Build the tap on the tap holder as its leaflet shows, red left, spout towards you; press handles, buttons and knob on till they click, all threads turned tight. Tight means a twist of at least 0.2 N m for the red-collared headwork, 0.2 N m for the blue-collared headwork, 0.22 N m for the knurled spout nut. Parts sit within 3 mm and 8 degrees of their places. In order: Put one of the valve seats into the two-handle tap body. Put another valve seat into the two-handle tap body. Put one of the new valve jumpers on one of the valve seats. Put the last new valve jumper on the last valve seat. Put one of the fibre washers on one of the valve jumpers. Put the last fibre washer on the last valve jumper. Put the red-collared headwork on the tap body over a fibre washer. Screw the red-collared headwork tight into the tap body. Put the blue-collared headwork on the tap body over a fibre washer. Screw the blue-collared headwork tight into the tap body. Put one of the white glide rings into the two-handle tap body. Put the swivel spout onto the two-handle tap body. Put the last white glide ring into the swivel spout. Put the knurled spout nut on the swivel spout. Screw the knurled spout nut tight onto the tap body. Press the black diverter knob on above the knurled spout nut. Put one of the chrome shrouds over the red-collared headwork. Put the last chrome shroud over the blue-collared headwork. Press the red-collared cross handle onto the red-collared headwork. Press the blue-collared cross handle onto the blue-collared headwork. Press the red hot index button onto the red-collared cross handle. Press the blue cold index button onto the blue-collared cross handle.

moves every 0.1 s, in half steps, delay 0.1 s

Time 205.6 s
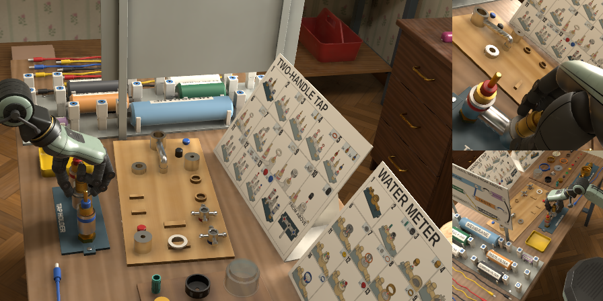C533 R442712526500600500593500537031t520529649i531580650m508579650r487551569e336670481

R500500500
hold
hold
hold
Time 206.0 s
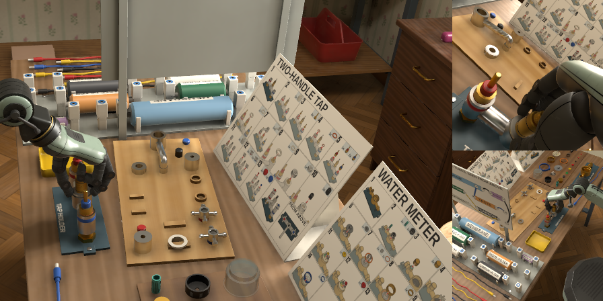C533 R442712526500600500593500537031t520529649i531580650m508579650r487551569e336670481

R500500500
hold
hold
Rt503508498
hold
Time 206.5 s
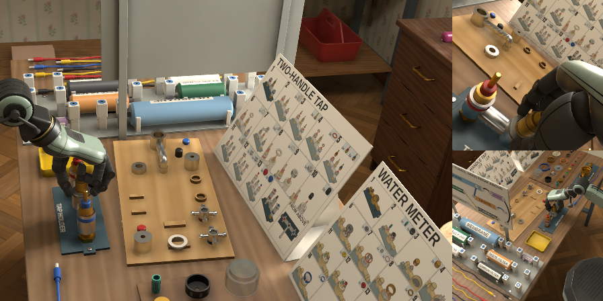C533 R442712526500600500593500537031t520529649i531580650m508579650r487551569e336670481

Rt501504499i499498499m500499500
Rt499500500i500499500m500499500
Rt499499500i500501500m500501500
hold
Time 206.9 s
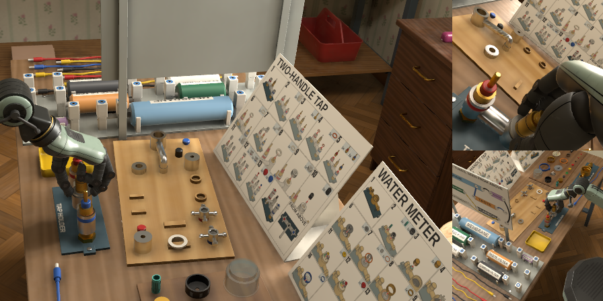C533 R442712526500600500593500537032t521529649i531581650m508579650r487551569e336670481

Rt500499500i500501500m500502500
Rt500499500i500501500m500502500
Rt500495500i500505500m500506500r500500501
Rt500493500i500508500m500509500r500498505
